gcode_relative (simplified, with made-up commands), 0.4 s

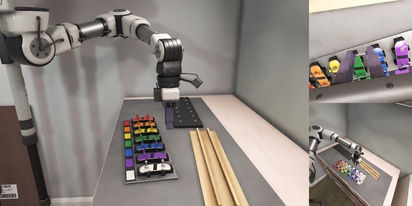R 637 -99 87, 0 0 -100, -9 -100 0, 24. Base. Camera 500 -749 375, 13 94 -31, 99 -15 -2

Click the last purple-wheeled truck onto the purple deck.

G91 G1 X-37.8 Y-73.2 Z-16.0 A0.1 B0.4 C4.1 S0.5
